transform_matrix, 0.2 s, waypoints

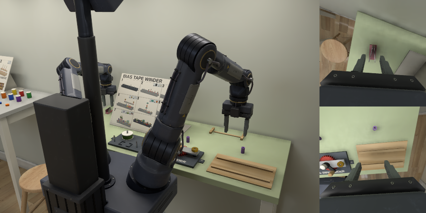R 356 -383 153, 0 0 -100, 0 -100 0, 65. L 569 456 54, 0 0 -100, 23 -97 0, 40. Base. Camera -662 -608 663, 81 46 -37, 48 -87 -2
right matrix: 1.000 0.004 -0.004 0.356 0.004 -1.000 -0.001 -0.383 -0.004 0.001 -1.000 0.153; gripper: 0.065
left matrix: 0.972 0.235 0.001 0.569 0.235 -0.972 -0.001 0.456 0.001 0.002 -1.000 0.054; gripper: 0.040
base: 0.000 0.000 0.000

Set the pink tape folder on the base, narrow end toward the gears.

right matrix: 1.000 0.004 -0.005 0.356 0.004 -1.000 -0.002 -0.383 -0.005 0.002 -1.000 0.153
left matrix: 0.972 0.235 0.001 0.570 0.235 -0.972 -0.002 0.457 0.000 0.002 -1.000 0.036
